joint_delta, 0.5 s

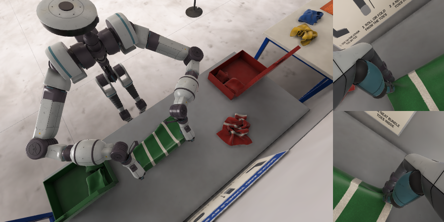R joints 78 50 -72 109 37 -71 63, 733 -197 902, 0 0 -100, 100 -4 0, 0, tips 21 44 154, 30 62 155, 7 63 154. L joints 74 47 -66 109 34 -74 59, 736 173 903, 0 1 -100, -100 -1 0, 0, tips 21 -41 154, 30 -61 154, 7 -62 155. Torso joints 499. Base. Camera 942 -53 1988, -38 20 -90, 58 81 -7

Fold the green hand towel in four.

R509503509509514487492500t505535486i498477490m500491495 L509503508511512484496499t504465486i499521490m500511494 B500500500
